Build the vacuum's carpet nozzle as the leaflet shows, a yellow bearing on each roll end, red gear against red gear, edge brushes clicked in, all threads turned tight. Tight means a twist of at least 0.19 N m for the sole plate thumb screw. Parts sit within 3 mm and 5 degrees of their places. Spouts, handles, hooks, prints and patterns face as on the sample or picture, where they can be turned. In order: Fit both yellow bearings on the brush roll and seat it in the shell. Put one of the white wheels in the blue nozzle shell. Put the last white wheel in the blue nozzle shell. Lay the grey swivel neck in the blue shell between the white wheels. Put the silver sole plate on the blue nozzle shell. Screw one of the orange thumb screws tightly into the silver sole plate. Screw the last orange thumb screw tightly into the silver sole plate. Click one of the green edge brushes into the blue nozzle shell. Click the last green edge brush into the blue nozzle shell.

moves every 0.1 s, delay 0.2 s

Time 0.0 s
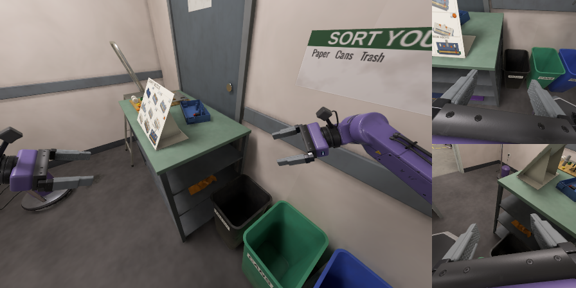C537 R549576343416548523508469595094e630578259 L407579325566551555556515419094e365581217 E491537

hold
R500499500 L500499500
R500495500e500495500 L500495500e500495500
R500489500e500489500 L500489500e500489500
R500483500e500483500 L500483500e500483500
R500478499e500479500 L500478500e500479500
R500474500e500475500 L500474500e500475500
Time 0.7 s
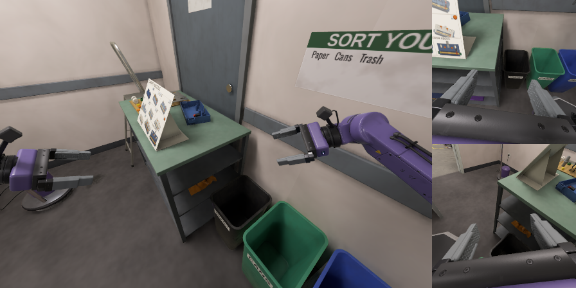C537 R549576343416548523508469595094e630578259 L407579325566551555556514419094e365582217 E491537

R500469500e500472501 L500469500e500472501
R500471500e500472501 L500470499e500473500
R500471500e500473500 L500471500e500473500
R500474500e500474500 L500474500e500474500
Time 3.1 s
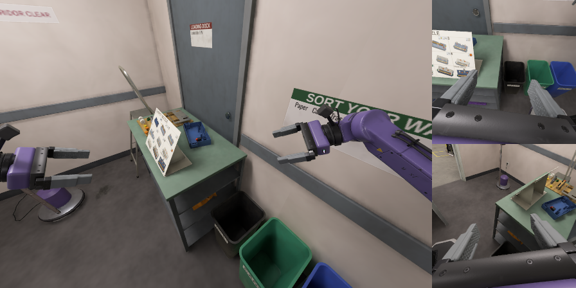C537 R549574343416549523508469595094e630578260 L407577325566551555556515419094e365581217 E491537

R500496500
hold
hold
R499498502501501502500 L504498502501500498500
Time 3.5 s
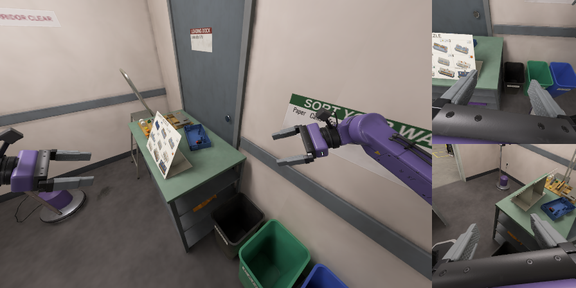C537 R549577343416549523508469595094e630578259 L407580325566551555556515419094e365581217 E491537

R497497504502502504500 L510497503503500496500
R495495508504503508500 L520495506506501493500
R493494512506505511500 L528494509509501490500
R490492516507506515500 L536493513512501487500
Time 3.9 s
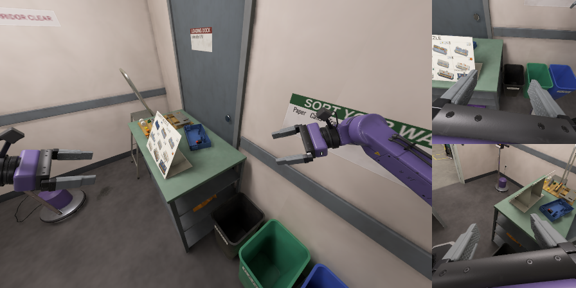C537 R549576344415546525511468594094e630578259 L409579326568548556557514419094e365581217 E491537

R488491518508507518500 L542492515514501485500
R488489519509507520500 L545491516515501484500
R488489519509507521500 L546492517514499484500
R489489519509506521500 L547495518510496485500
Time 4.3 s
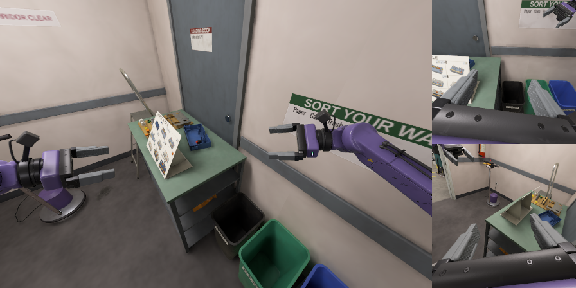C537 R545573350410527535524463590094e630580258 L422576331575529560558517420094e365581217 E491537

R489490519508506520500 L548499520506492487500
R490492520506507517500 L550505522501488489500
R491495521503509513500 L551510523497485491500
R492500522498511508500 L551515522493484493500
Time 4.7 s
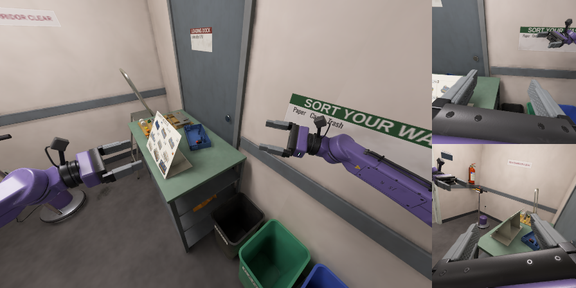C537 R541569357410499543540462583094e630580259 L439575337574508566565516426094e365575222 E491537

R493504523494513503500 L548517519490484495500
R493508524491515499500 L544518515488487498500
R494509525490517497500 L539518511487489502500
R494510525490519498500 L535520507485492506500
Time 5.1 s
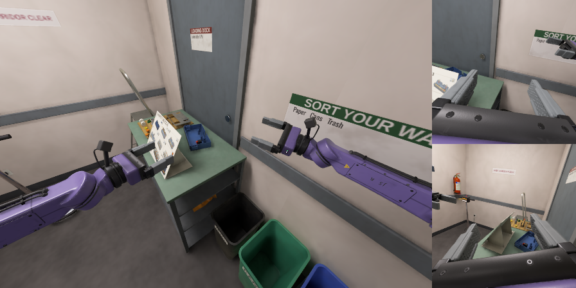C537 R538569365417493555554469578094e629575263 L457580345561509579579504439094e367569237 E491537

R495510525491520499500 L531522504482494509500e530447531
R495511523491520499500 L528523502481495511500e538440527
R494510521492518499500 L526523502480495512500e545438523
R493510518491514498500 L525522502481495512500e551442521
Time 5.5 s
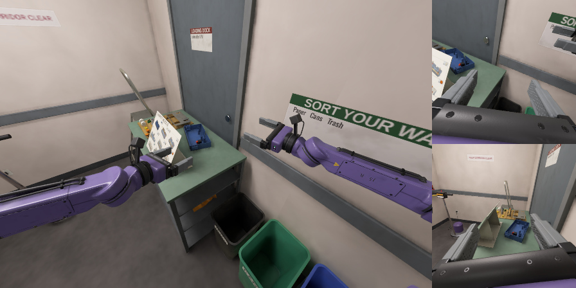C537 R536573374432503573570476567094e627571268 L469587348552529580584498446094e375557251 E491537

R491513515489509496500 L525521501481495512500e556448518
R489515511485504493500 L523519500483495511500e555457515
R489517507483500491500 L520517499485495509500e549469512
R491514504484498491500 L514512499490497506500e534481508
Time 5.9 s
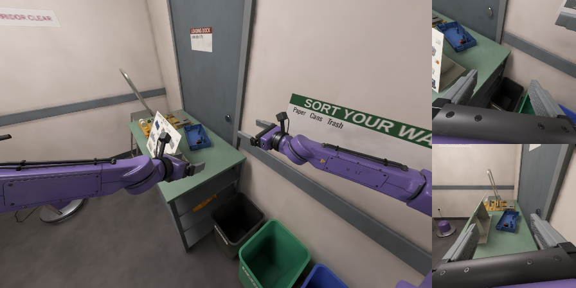C537 R533578380444515582580482558094e623566275 L478596348541554573587499452094e392537259 E491537

R493512503487497492500e468443501 L508507499494498503500e520491505
R491511501488497494500e453434499 L504503499496499502500
R492510502489498495500e428422495 L502502500
R495507503490498495500e405420492 L501501500498500501500
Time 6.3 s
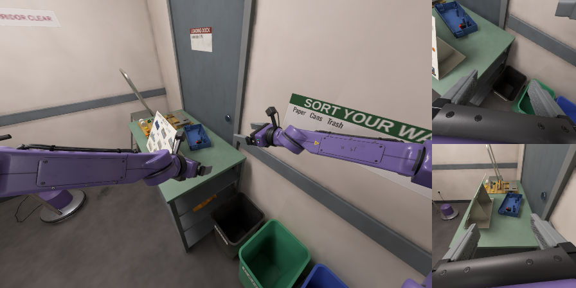C537 R529583382445535576576485563094e613547277 L483600348534565568589500455094e405528262 E491537

R497506504490499494500
R495508503488498493500
R492513502485496492500 L500500500
R492516502482495491500
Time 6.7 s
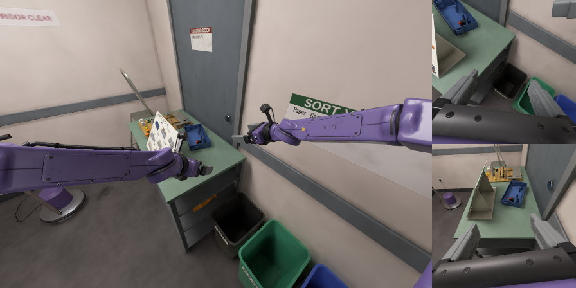C537 R528586383445548569574488567094e586521276 L484600348533567566590500455094e408527263 E491537

R491517502482495491500
R491515502483496492500
R492512501487497494500
R495508500491498496500
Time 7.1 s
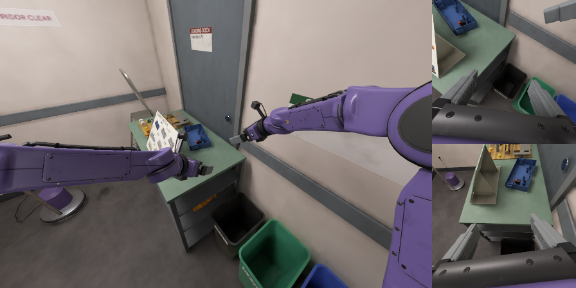C537 R525591384448566554568495573094e561518279 L484600348533567566590500455094e408527263 E491537

R498504499495498498500
R500501499498499499500
hold
R500500500
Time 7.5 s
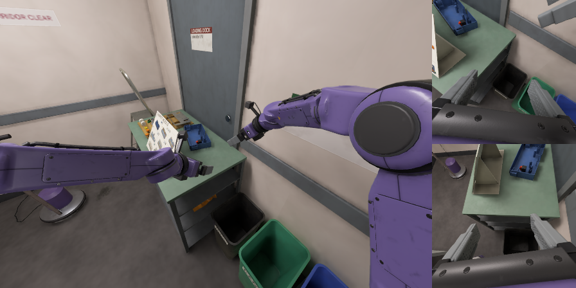C537 R523594384450574544566500575094e554520282 L484600348533567566589500455094e408527263 E491537

hold
hold
B500500506
B499500517
B499500533
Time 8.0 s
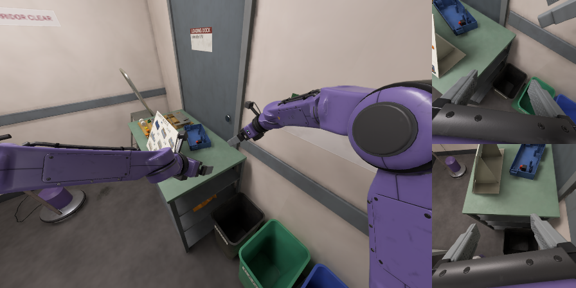C537 R523594384450574544566500575094e554520283 L484600348533567566589500455094e408527263 E491537

R497499500 L498500499 B499500547
B498500560
R496500500 L496500499 B498500568
R498500499 L498500499500499500500 B497500575
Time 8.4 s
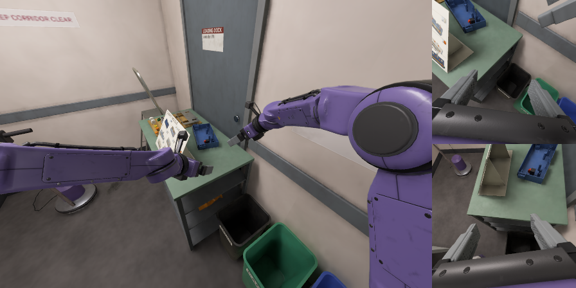C537 R523594384450574544566500575094e553520283 L484600348533567566590500455094e407527263 E491537

L499499499 B498500577
R500499499 B497500577
B498500574
B498500568
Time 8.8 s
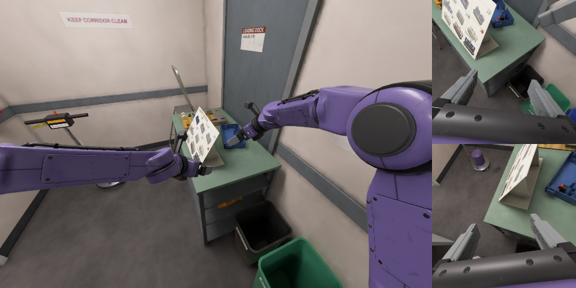C537 R522594384450574544566500575094e554520283 L484600348532567566590500456094e408527263 E491537

B498500558
R501500500 L501500500 B498500545
B499500532
R503500499 L503500499 B500500517
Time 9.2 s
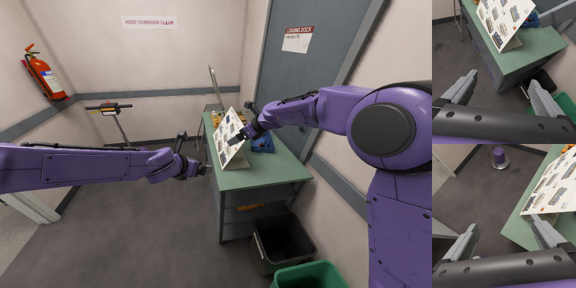C537 R522594384450574544566500575094e554520283 L484600348532567566590500456094e408527263 E491537

R503500500 L503500500 B502500506
R503500501 L503501501500501500500 B508500504
L502500501 B518500508
B528500514
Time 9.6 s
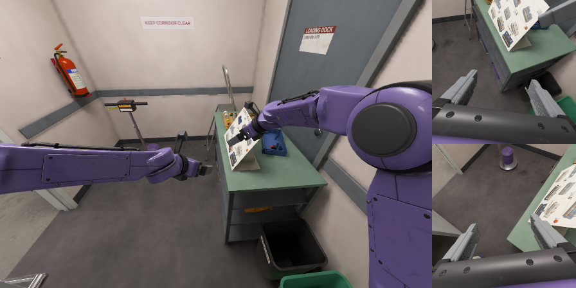C537 R523594384450574544566500575094e554520283 L484600348532567567590500456094e408527263 E491537

R498503504 B537501518
B544501523
R498502503 L498502503 B551501526
B558501529
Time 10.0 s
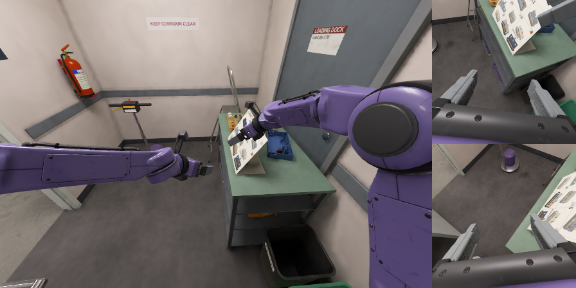C537 R523593385450574545566500575094e554520284 L484600348533567567590500455094e407528264 E491537

B564502533
B568502536
L498501502 B571502537
R498501501 B573503537
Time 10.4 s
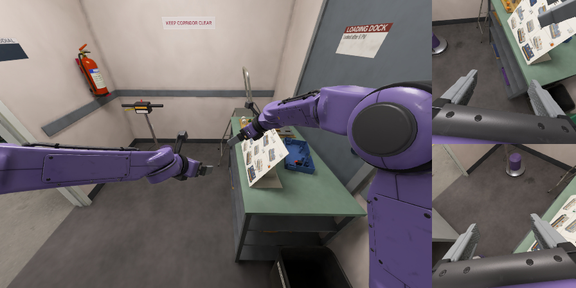C537 R523593385450574545566500575094e553520284 L484600349533567566590500455094e407528264 E491537

B574503538
B574503537
B573502535
B570502536
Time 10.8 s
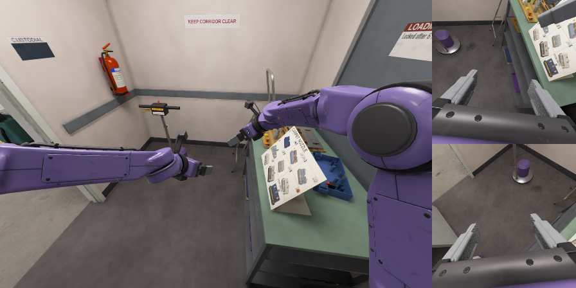C537 R523594384450574544566500575094e554520282 L484600348533567566590500455094e407527263 E491537

B566502534
B561502533
B555502528
B548502524
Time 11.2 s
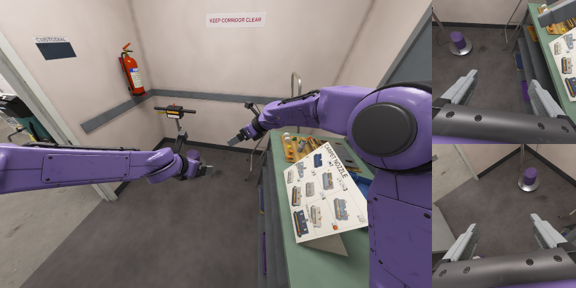C537 R523594384450574544566500575094e554520282 L484600348533567566590500455094e407527262 E491537

B541501519
B532501515
R502498498 L502499498 B523501511
R502498497 B514501507
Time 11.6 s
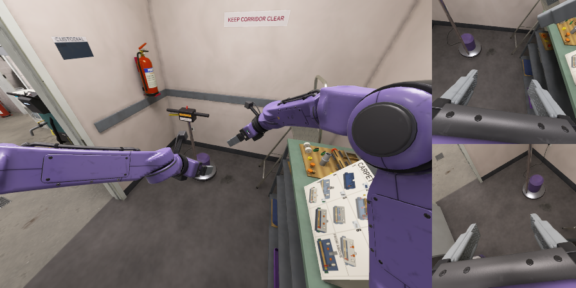C537 R523594384450574544566500575094e554520282 L484600348533567566589500455094e408527262 E491537

hold
hold
hold
hold
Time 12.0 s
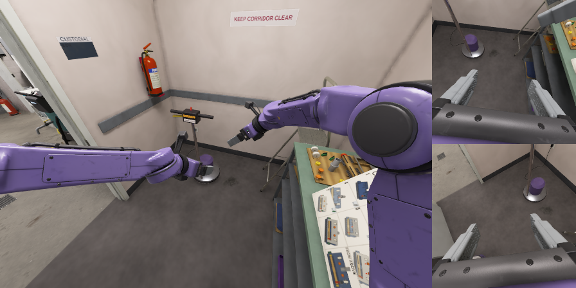C537 R523594384450574544566500575094e554520282 L484600348533567566589500455094e408527262 E491537

hold
hold
hold
hold
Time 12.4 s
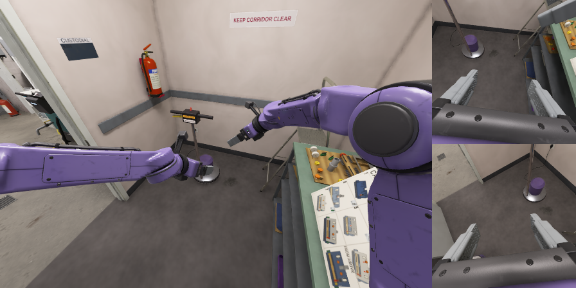C537 R523594384450574544566500575094e554520283 L484600348533567566590500455094e407528263 E491537

hold
B501500499
B504500497
B511500492
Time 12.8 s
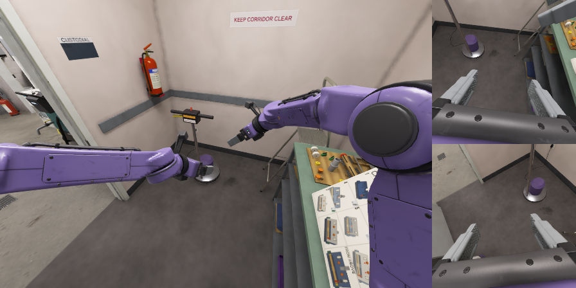C537 R523594384450574544566500575094e554520283 L484600348533567566589500455094e408528263 E491537

B519500485
B527499477
R501502504 L501502504 B533499470
R502502503 B540498465
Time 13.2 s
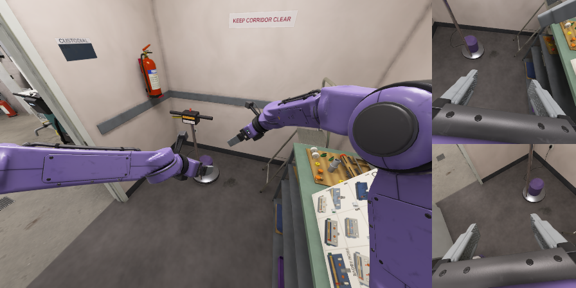C537 R523593385450574545566499575094e554520284 L484600349533567567590500455094e408528264 E491537

B546498462
B552497458
R501501501 B557497456
B562497452
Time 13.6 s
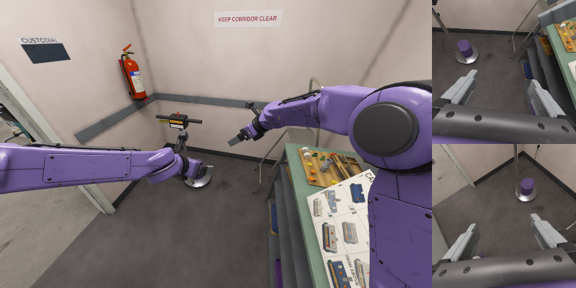C537 R523594384450574544566500575094e554520283 L484600348533567566589500455094e408528264 E491537

L501501502 B566496451
B570496447
B573495446
B575495446
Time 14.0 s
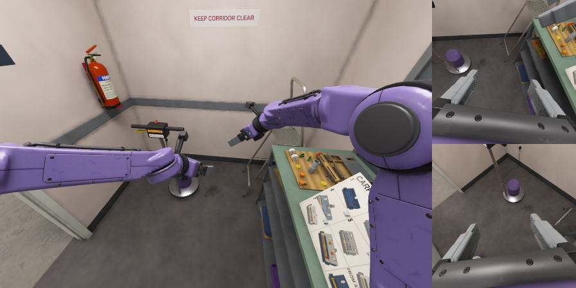C537 R523594384450574544566500575094e555520283 L484600348533567566590500455094e408528263 E491537

B576495445
B577495446
B577495446
B576496447
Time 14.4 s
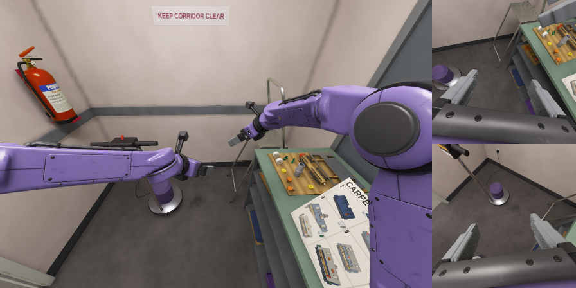C537 R523594384450574544566500575094e555520283 L484600348533567566590500455094e408528263 E491537

B575496448
B573496448
L501499499 B570496449
B566496453
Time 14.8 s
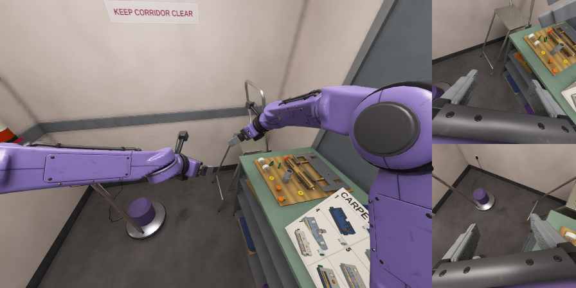C537 R523594384450574544566500575094e555520282 L484600348533567566590500455094e408528263 E491537

B562497456
B557497460
L500499498 B551497464
B546498467
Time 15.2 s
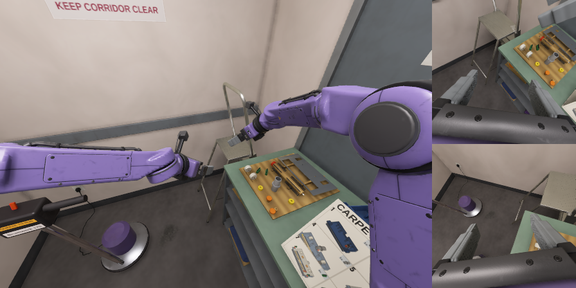C537 R523594384450574544566500575094e554520282 L484600348533567566589500455094e408527263 E491537

B540498473
B533498478
R499499498 B526499483
R499498498 L499499497 B519499490
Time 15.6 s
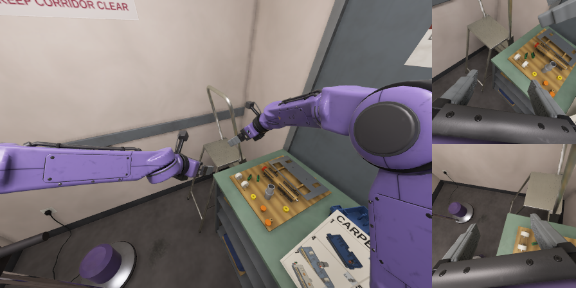C537 R523594384450574544566500575094e554520282 L484600348533567566590500455094e408527263 E491537

B512499494
hold
hold
hold
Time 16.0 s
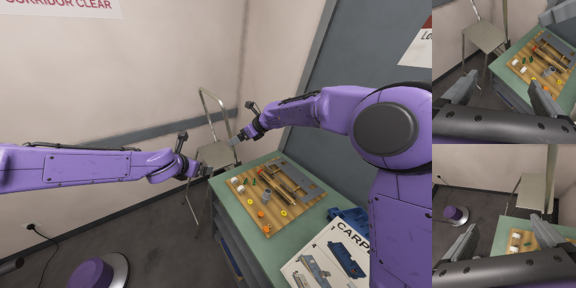C537 R523594384450574544566500575094e554520282 L484600348533567566590500455094e407527262 E491537

L501499499
hold
R500501501
hold
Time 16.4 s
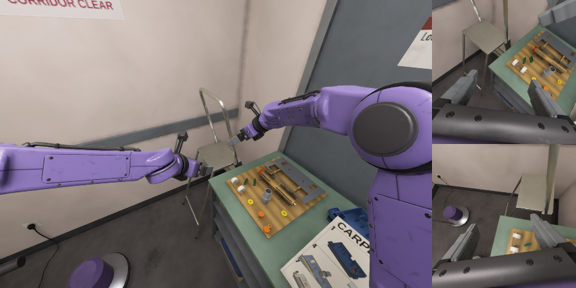C537 R523594384450574544566500575094e554520283 L484600348533567566589500455094e408528263 E491537

hold
hold
B500500500 E497501
E479506
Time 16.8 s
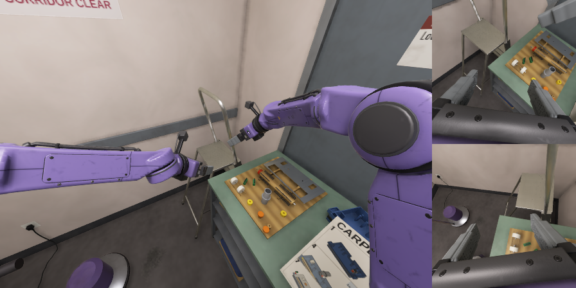C537 R523594384450574544566500575094e554520282 L484600348533567566590500455094e408528263 E491537

E448516
E413527
E387535
E379538
